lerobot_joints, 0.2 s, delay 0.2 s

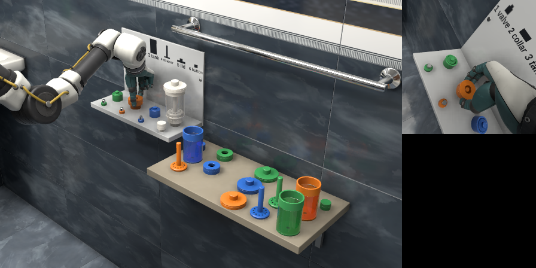R joints 31 22 82 35 -78 -23, 581 -345 89, 0 0 -100, 93 36 0, 39, tips 14 20 124, 24 73 126, 6 73 125, -10 40 60, -21 40 55. Torso joints 357. Base. Camera -695 -1191 760, 80 39 -46, 44 -90 2
{"j1.pos": 31.2, "j2.pos": 22.0, "j3.pos": 81.7, "j4.pos": 35.3, "j5.pos": -77.8, "j6.pos": -23.4, "grip.pos": 40, "thumb_x.pos": 14.4, "thumb_y.pos": 19.6, "thumb_z.pos": 124.3, "index_x.pos": 24.0, "index_y.pos": 73.5, "index_z.pos": 125.5, "middle_x.pos": 5.8, "middle_y.pos": 73.3, "middle_z.pos": 124.9, "ring_x.pos": -9.8, "ring_y.pos": 40.2, "ring_z.pos": 60.5, "little_x.pos": -21.2, "little_y.pos": 39.7, "little_z.pos": 54.6, "t1.pos": 356.9, "forward.pos": 0.0, "left.pos": 0.0, "turn_left.pos": 0.0}

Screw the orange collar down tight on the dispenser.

{"j1.pos": 29.4, "j2.pos": 8.6, "j3.pos": 82.5, "j4.pos": -9.7, "j5.pos": -77.7, "j6.pos": 28.0, "grip.pos": 25, "thumb_x.pos": 15.9, "thumb_y.pos": 34.1, "thumb_z.pos": 121.4, "index_x.pos": 22.7, "index_y.pos": 65.1, "index_z.pos": 124.4, "middle_x.pos": 5.8, "middle_y.pos": 67.9, "middle_z.pos": 123.7, "ring_x.pos": -9.8, "ring_y.pos": 41.2, "ring_z.pos": 57.5, "little_x.pos": -21.2, "little_y.pos": 40.8, "little_z.pos": 52.6, "t1.pos": 357.0, "forward.pos": 0.0, "left.pos": 0.0, "turn_left.pos": 0.0}
